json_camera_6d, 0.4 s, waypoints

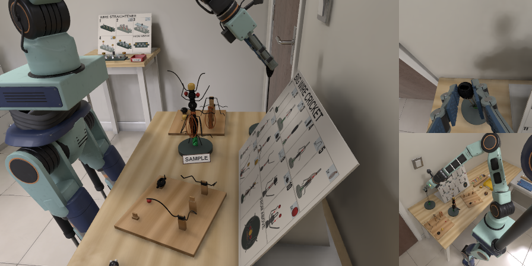R 209 -218 847, 68 57 46, 19 47 -86, 26. Base. Camera 489, -5 -87 -49
{"arm": {"position": [0.209, -0.218, 0.847], "rotation": [0.711, -0.671, -0.212, 0.186, 0.469, -0.863], "gripper": 0.026}, "base": [0.000, 0.000, 0.000]}

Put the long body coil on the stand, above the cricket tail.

{"arm": {"position": [0.212, -0.163, 0.878], "rotation": [0.716, -0.665, -0.213, 0.184, 0.475, -0.861], "gripper": 0.000}, "base": [0.000, 0.000, 0.000]}
